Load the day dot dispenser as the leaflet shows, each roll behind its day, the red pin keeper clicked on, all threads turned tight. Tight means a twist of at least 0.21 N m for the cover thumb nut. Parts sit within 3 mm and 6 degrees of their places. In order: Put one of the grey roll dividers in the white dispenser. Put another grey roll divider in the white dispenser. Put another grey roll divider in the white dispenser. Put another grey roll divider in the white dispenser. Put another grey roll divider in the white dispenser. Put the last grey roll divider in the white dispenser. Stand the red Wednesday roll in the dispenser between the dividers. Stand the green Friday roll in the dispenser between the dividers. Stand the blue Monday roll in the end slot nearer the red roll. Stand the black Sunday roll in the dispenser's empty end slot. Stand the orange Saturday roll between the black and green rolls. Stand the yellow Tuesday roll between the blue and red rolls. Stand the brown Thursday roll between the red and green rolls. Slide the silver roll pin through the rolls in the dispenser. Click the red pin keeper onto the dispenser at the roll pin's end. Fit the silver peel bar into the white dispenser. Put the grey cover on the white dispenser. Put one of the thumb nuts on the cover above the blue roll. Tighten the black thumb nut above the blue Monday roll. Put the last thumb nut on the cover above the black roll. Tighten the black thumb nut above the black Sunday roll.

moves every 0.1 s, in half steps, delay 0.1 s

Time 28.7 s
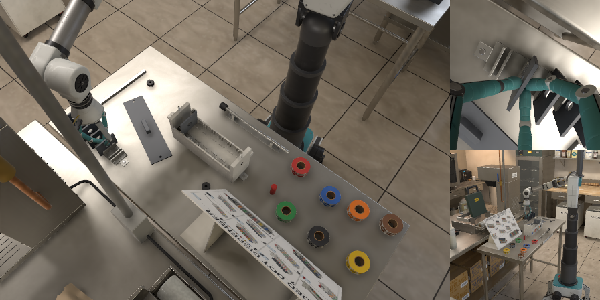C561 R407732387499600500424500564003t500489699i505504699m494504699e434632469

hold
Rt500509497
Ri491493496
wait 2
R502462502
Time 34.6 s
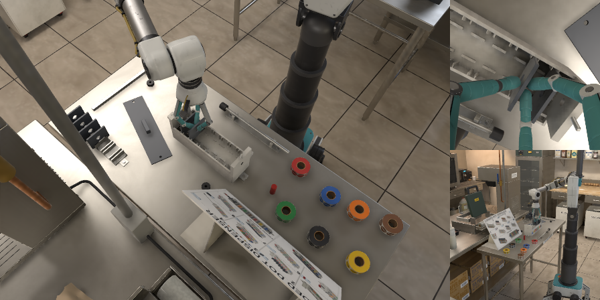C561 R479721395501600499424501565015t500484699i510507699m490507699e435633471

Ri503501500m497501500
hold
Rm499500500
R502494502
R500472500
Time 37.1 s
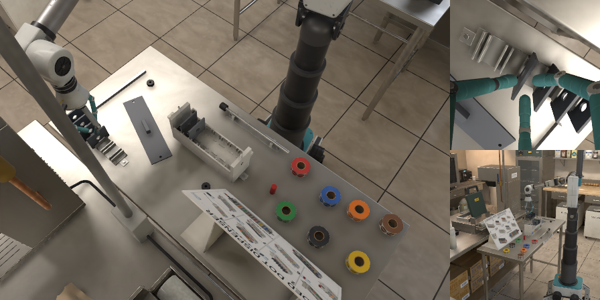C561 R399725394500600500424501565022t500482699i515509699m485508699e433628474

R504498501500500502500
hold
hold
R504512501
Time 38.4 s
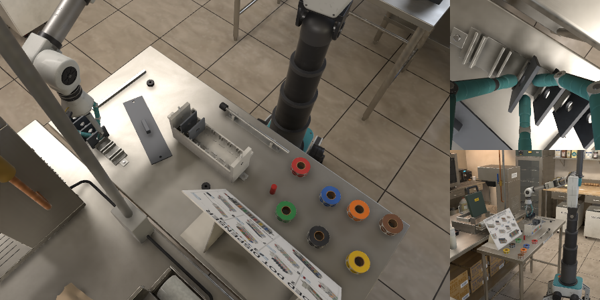C561 R399733394500600500424500565021t500483699i515509699m485508699e434631472

Rt500504500i496498500
Rt500504500i496498500m504498500
Rt500504500i496498500m504498500
Rt500504500i496497500m504498500
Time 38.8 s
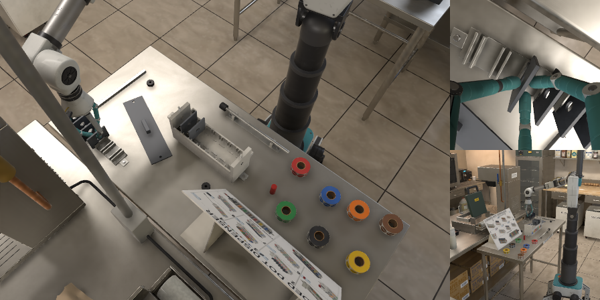C561 R399733394500600500424500565010t500489699i509506699m491506699e434631472

Rt500504500i496497500m504498500
Rt500499500i496497500m504497500
Ri495497500m499500500
Rt500502499i499499499m501499499
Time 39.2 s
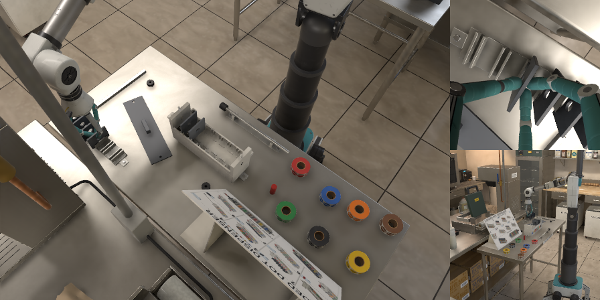C561 R399733394500600500424500565005t500488700i506504700m494504700e434631472

Rt500507498i495496497m506496497
Rt500511497i490494495m512493496
Ri490493495m510493496
hold
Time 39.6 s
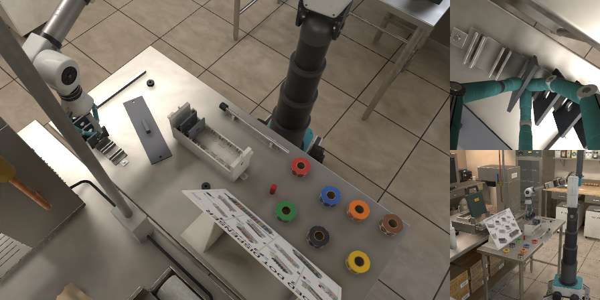C561 R399733394500600500424500565002t500490699i505504699m495504699e434631472

hold
R504462501
R506424501
R511380502
R523362503
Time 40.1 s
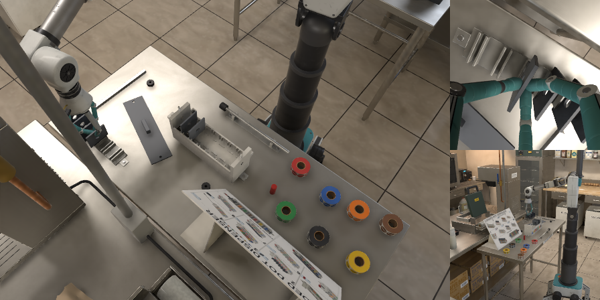C561 R400725394500600500424500565002t500490699i505504699m495504699e432627475

R555368500498500500500
R594390497498500502500i491494496m509494496
R629432500498500502500
R649464499498500502500
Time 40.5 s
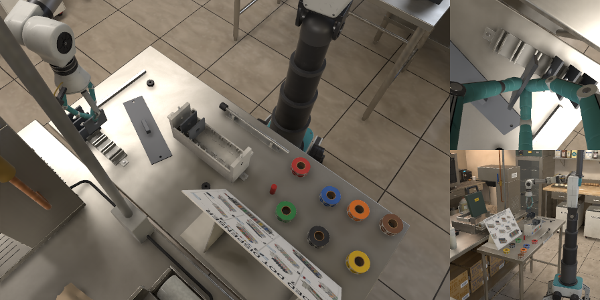C561 R410704393498600498424500565002t500490699i504504699m495504699e431620482

R659488497498500500500
R663496496498500500500
R663498496498500500500
R664498498496500501500
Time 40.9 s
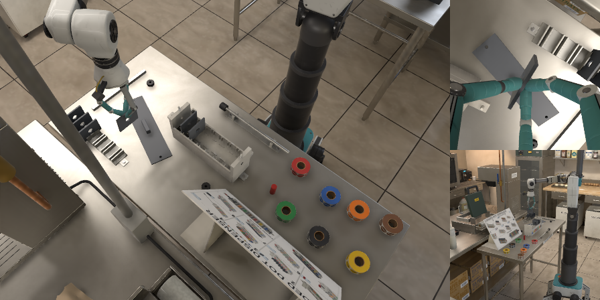C561 R437702392496600497424499565002t500490699i504504699m495504699e431621482

R664498498e503514467
R664500498496500501500e505516452
R659500497
R653504496498500502500
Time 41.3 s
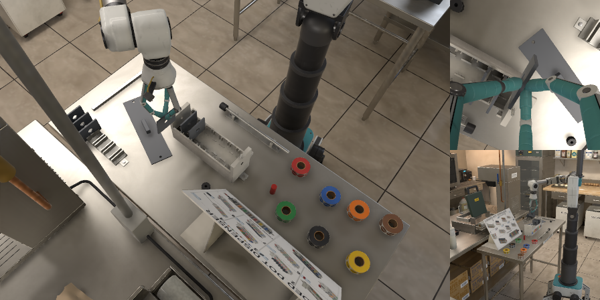C561 R465702391495600494424500565002t500490699i504504699m495504699e432624473

R622522497
R588546499498500500500
R548566502
R521568503
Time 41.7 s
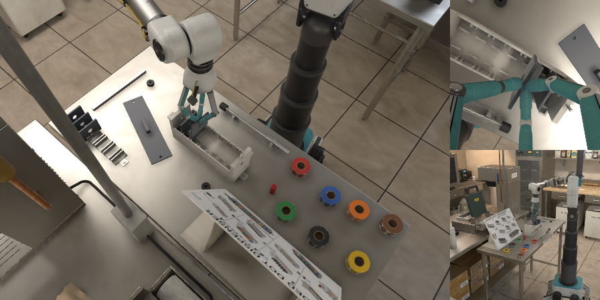C561 R485707390494600494424499565002t500490699i504504699m495504699e435631463

R507548503
hold
hold
hold
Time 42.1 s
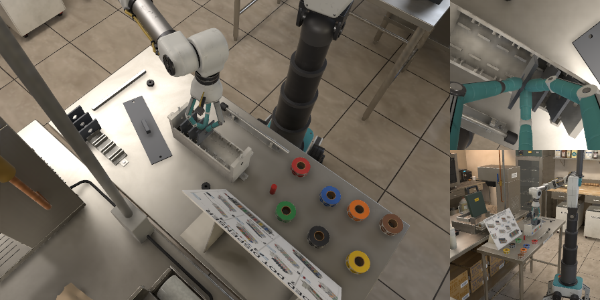C561 R486715390495600493424500565002t500490699i504504699m495504699e436634464

hold
R498498502503500495500
R497496503506502490500
R495496503507502486500
R497498503507502486500
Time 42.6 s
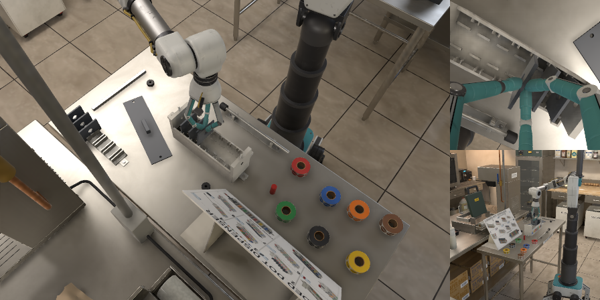C561 R486715390498600495424501565002t500490699i504504699m495504699e435633465

R498504502
R502508502
R505508503
hold
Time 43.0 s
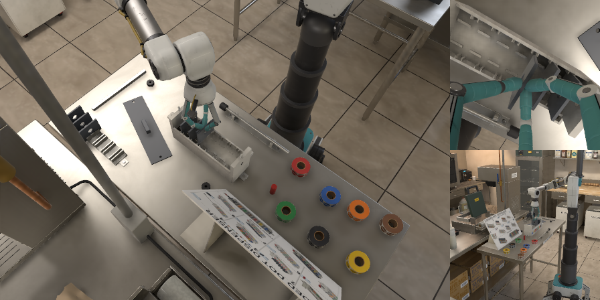C561 R485716391503600498425504566002t500490699i504504699m496504699e435634466

R504504501502500498500
R502504498503500495500
R499508494507500494500
R496508493509500494500
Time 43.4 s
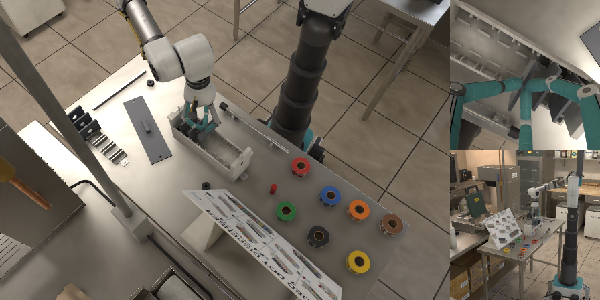C561 R486717391505600499425504566002t500490699i504504699m496504699e436634466

R499506496507500494500
hold
hold
hold
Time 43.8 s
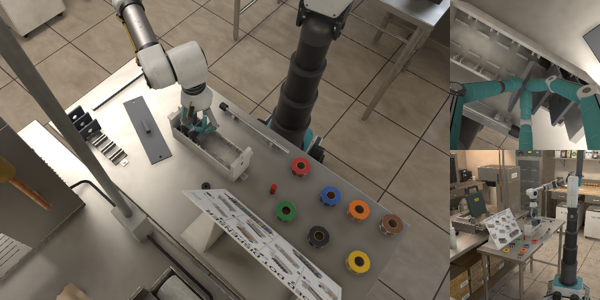C561 R485718390508600503425504566002t500490699i504504699m496504699e436635464

R502492502
R502484502
R502476502
R502476502
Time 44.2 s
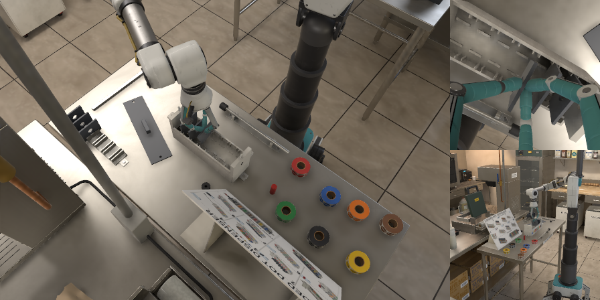C561 R485717390508600503425504566002t500490699i504504699m496504699e436634465

R502482502
hold
hold
hold
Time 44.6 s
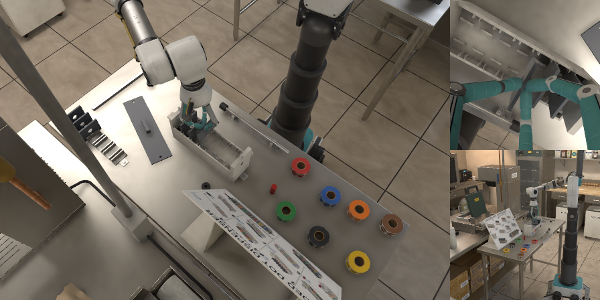C561 R485714390508600503425504566002t500490699i504504699m496504699e435633465

R505496503495500505500
R507496505488500511500
R510496508485500514500
R510498510483500514500
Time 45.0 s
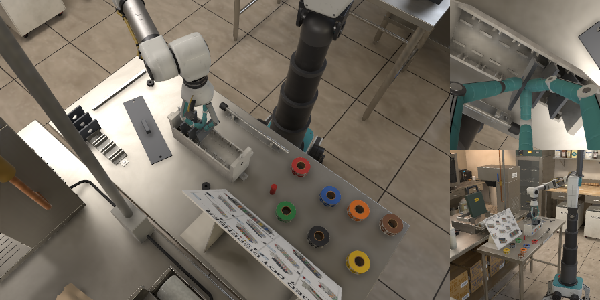C561 R485714390503600497425504566002t500490699i504504699m496504699e435633466

R510498508483500514500
R510498508481500515500
R510498508483498514500
R510498508482498512500
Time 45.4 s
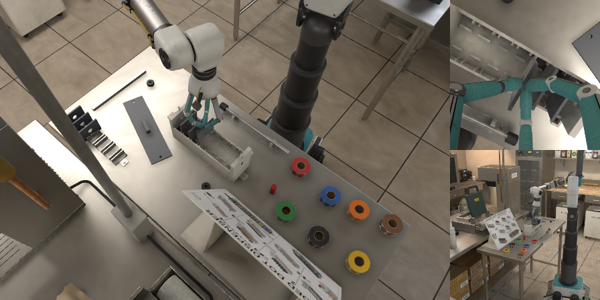C561 R486714391495599487424505565002t500490699i504504699m496504699e435633469

R507498505488500509500
hold
R502496502498500502500
hold
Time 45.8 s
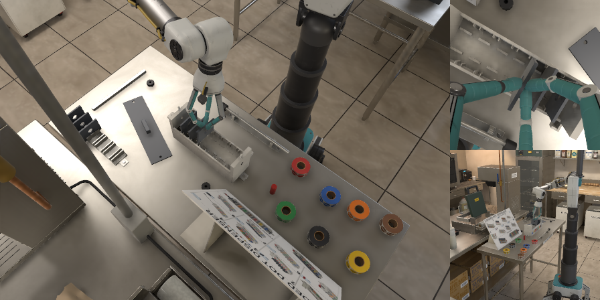C561 R486714391491598481424505565002t500490699i504504699m496504699e435633470

hold
R502502502
R502506500
R502510500502500500500
R502512500
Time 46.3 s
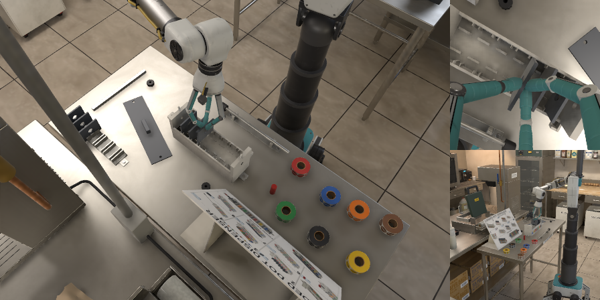C561 R486715391491598482424505565002t500490699i504504699m496504699e435633470

R505510503
hold
R505502503502500498500
R502504500503500495500
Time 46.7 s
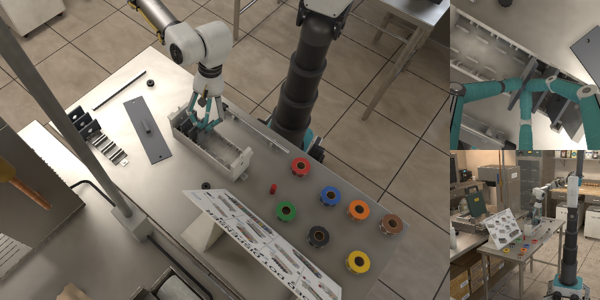C561 R486716391491598483424505565002t500490699i504504699m496504699e435634470

R499506494507500494500
R496506493508500492500
R499504494
hold
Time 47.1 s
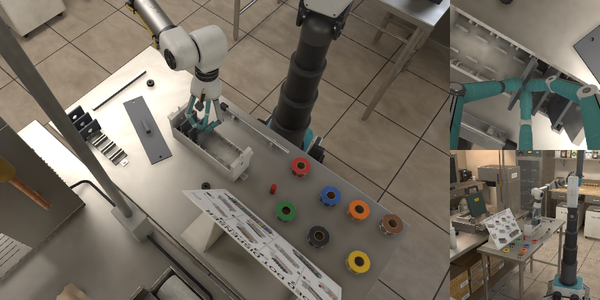C561 R485718391496599487424505565002t500490699i504504699m496504699e435634470

hold
hold
hold
hold
hold
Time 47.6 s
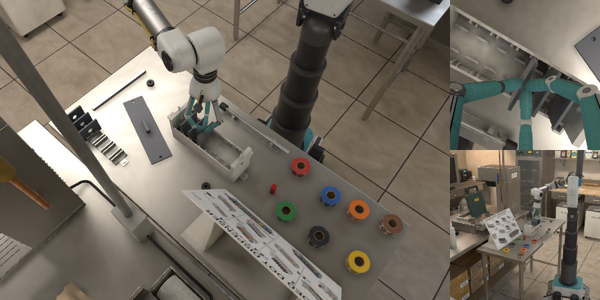C561 R485718391496599487424506565002t500490699i504504699m496504699e435634470

R502498502
R502500502
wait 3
R502508500505500497500
R500516498509500496500
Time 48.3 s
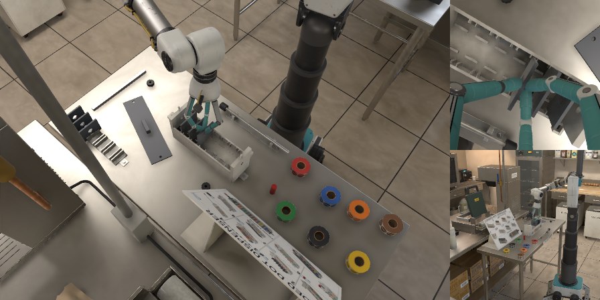C561 R485718391496599487424506565002t500490699i504504699m496504699e435634470

R500516498
hold
hold
hold
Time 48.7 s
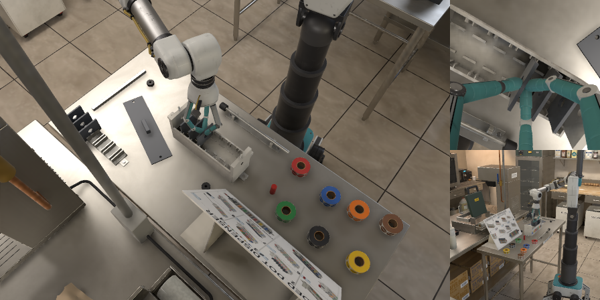C561 R485720390498600490424505565001t500490699i504504699m496504699e436635468

Rt500504498i495497498m504497498
Rt500501500i499500500m500500501
Rt500499500i501500500m499500500
Rt500498500i501501500m499501500
Rt500498500i502501500m498501499
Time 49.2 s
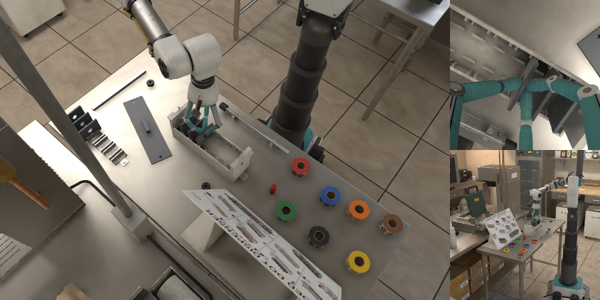C561 R485721391498600491424504565005t500489700i506505699m494505699e436635468

Rt500498500i502501500
Rt500494500i507504500m492504500
Rt500496500i507503500
Ri506502500
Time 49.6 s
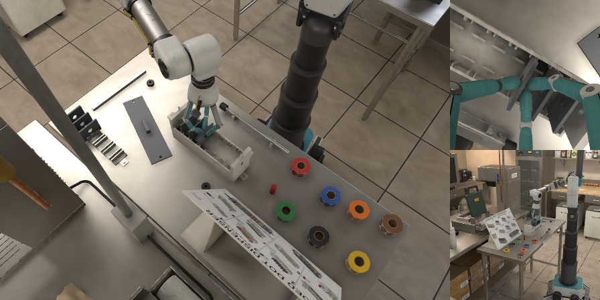C561 R485721391498600491424504565016t500484699i510507699m489507699e436635468

hold
Rm499500500
hold
R502484500e495486503
R498460500
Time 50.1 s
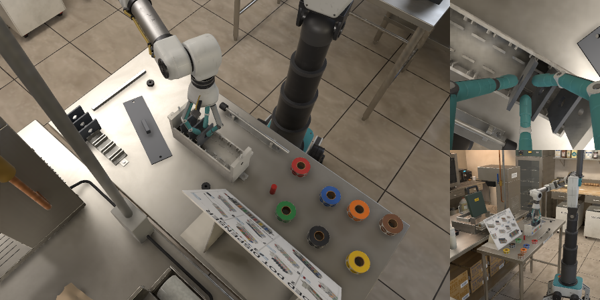C561 R485721391498600491424504565021t500483699i515508699m485509699e435635468

R478448503502500500500
R446456506
R412474510
R382488512504500499500
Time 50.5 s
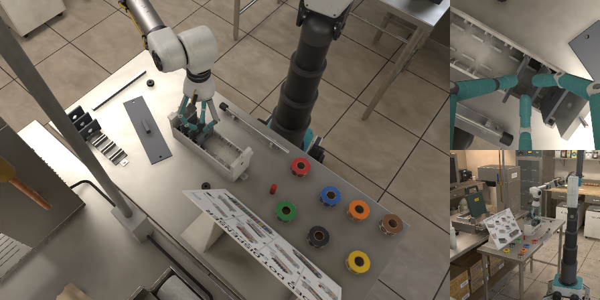C561 R479714391498600492424504565021t500483699i515508699m485509699e433629473

R365494512504500499500
R357496512504500499500
R355498512504500499500
R356498514
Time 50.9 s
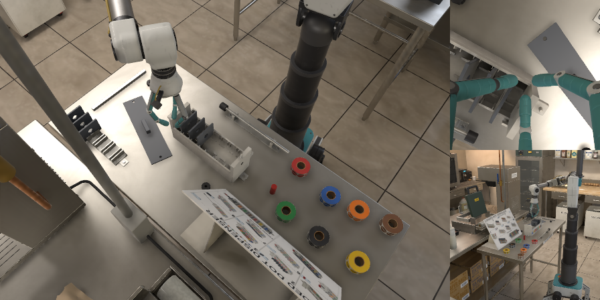C561 R456713394499600494424503565021t500483699i515508699m485509699e432624483

R358496514504500501500
R358496514
R357496512504500501500
R357496512
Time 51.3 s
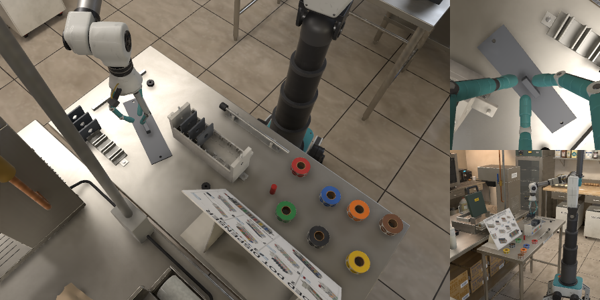C561 R430713397500600496424502565021t500483699i515508699m485509699e432622486

R357496512504500501500
R358498514
R374512512504498501500e500502463
R398534511e503514460
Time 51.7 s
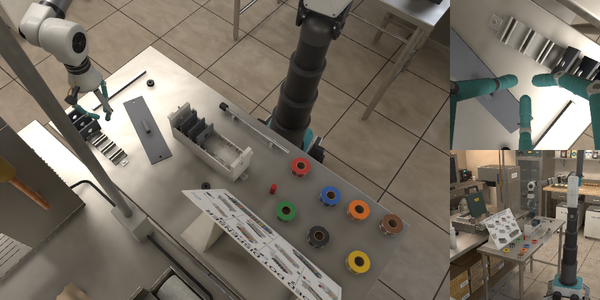C561 R404713399500600499424501565021t500483699i515508699m485509699e432622482

R430554508e506522462
R464564504
R486552503
R498528502
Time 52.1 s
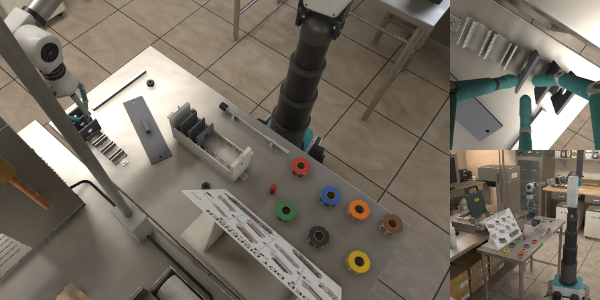C561 R392723400501600500423501564021t500483699i515508699m485509699e432626477

hold
R504500501
hold
hold
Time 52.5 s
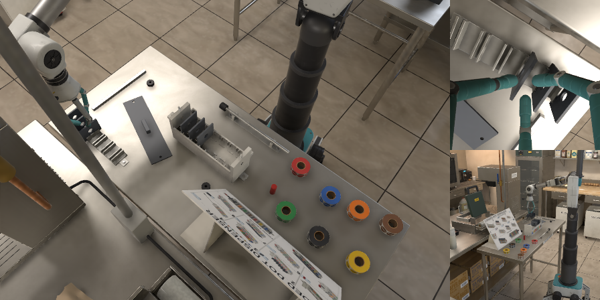C561 R391726401500600500423500564021t500483699i515508699m485509699e432627477

hold
hold
R504494501
R504494499
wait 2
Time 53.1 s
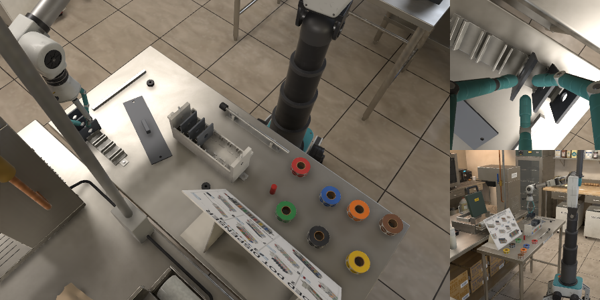C561 R392725400500600500423500564021t500483699i515508699m485509699e432627477

R504496501
hold
R504498501
R505512503
R505528503500502500500
R505536503
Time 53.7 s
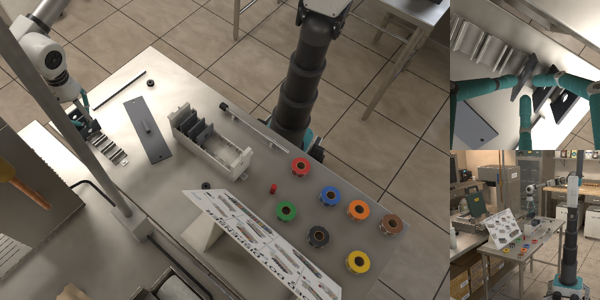C561 R392728401500600500424500565021t500483699i515508699m485509699e433628476

R504534501
R502522502
hold
hold
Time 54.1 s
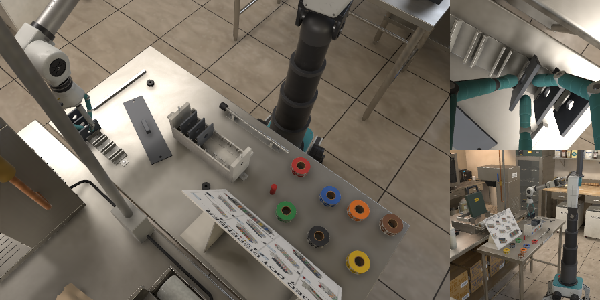C561 R392733401500600500424500565021t500483699i515508699m485509699e433630475

hold
Rt500503500i498499500m501499500
Rt500505500i496498500m503498500
Rt500505500
Rt500505500i496498500m503498500
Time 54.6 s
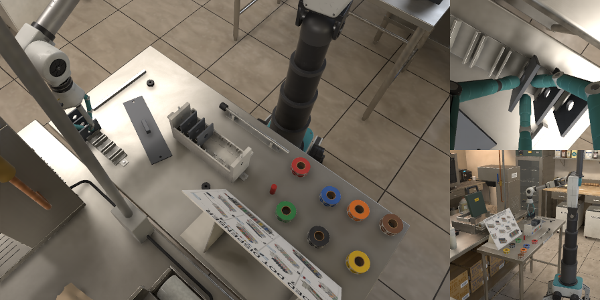C561 R392733401500600500424500565014t500488699i511507699m488507699e433630475

Rt500505500i497498500m503498500
Rt500505500i497498500m503498500
Rt500500499i501500500m503498500
Rt500499500i501500500m504497500
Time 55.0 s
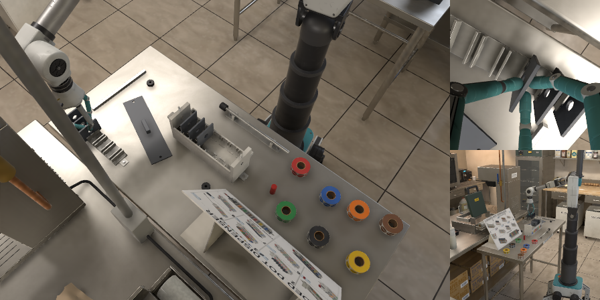C561 R392733401500600500424500565009t500491700i510506700m490506699e433630475

Rm504497500
Rt500503499i497498499m501498499
Rt500509497i491495497m505496497
Rt500510496i489494496m507495496
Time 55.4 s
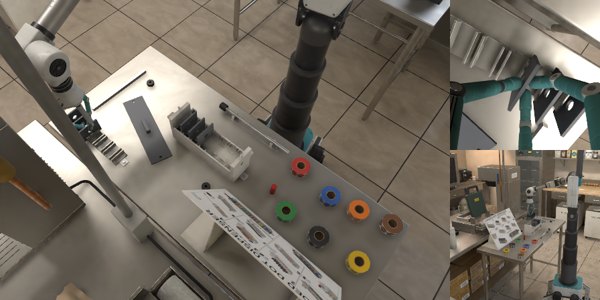C561 R392733401500600500424500565006t500491699i508505699m493505699e433630475

Ri493494497
Rt500509497i496494498m507493497
Rt500508498i497493498
Rm506493497
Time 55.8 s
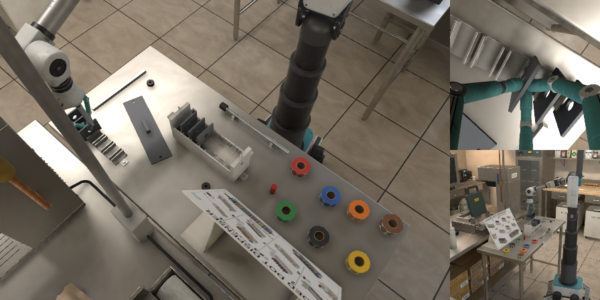C561 R392733401500600500424500565003t500491699i506505698m494505698e433630475

hold
hold
R504460501i497493498m504493498
R504422501
R510378500
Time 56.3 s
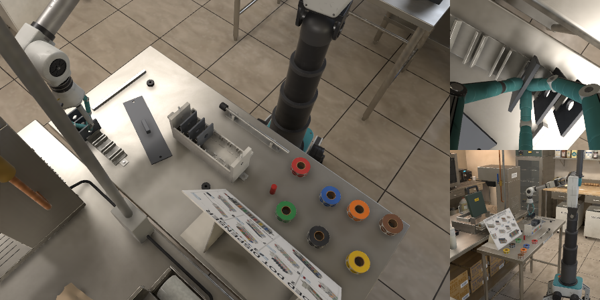C561 R392730400500600500424500565003t500491699i506504698m494504698e433627477

R525362501
R558368493500500500500
R596392489498500500500
R629432483498500502500t500509496i498493498m503492497
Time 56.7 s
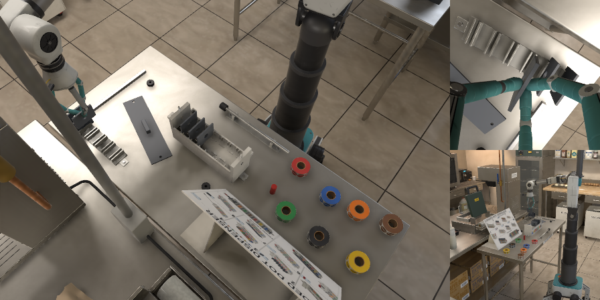C561 R397708400499600499424500565003t500491700i506504698m494504699e431619483

R649464481
R660488480498500500500
R663496478498500500500
R663498479498500500500
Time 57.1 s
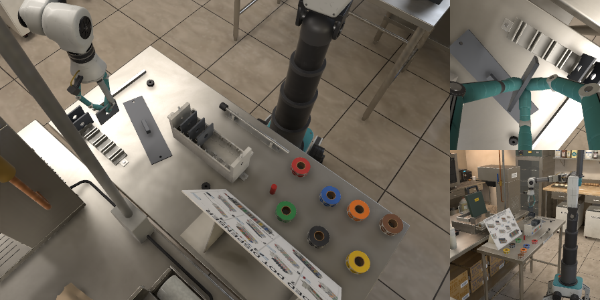C561 R422702396497600498424499565003t500490699i506503698m494503698e431619485

R663498479498500500500e501512469
R663500479498500500500e501512459
R663498478498500500500
R662498480498500500500
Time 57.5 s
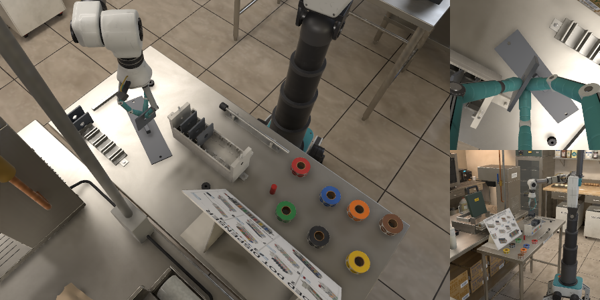C561 R450702391496600496424499565003t500490699i506503698m494503698e431621478

R662498480496500501500
R660500480t500510497i499494499m502493499
R653502480
R624522484498502500500
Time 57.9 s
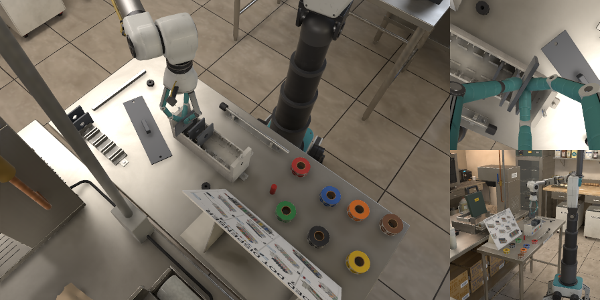C561 R478702387495600494424500565003t500490699i506503698m494503699e434627462

R590546490
R551564497
R522568499
R504548501
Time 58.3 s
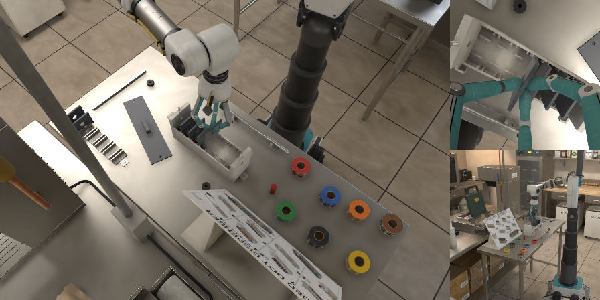C561 R493710385495600494425500566003t500490699i506503698m494503699e438634455

R500524502
hold
hold
hold
